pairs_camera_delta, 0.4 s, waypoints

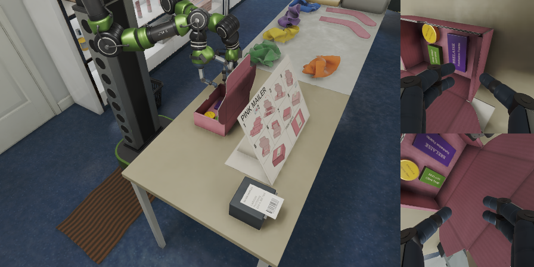R 81 -215 1058, 63 67 41, 78 -57 -26, 45, tips 0 -32 145, 12 31 147, -12 30 146. L 138 -240 1214, -3 94 35, 50 -29 82, 35, tips 0 27 146, 12 -26 147, -12 -26 147. Base. Camera 1597, -5 -68 -73

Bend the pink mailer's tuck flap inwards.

R: position x=+4 y=-54 z=-42 rotation rx=+12.1 ry=+31.7 rz=+7.7 grip=-1 thumb thumb_x=+0 thumb_y=+0 thumb_z=+0 index index_x=+0 index_y=-1 index_z=+0 middle middle_x=+0 middle_y=+0 middle_z=+0 | L: position x=+0 y=-1 z=-1 grip=+1 thumb thumb_x=+0 thumb_y=+0 thumb_z=+0 index index_x=+0 index_y=+0 index_z=+0 middle middle_x=+0 middle_y=-1 middle_z=+0 | base forward=+0 left=+0 turn_left=+0.0
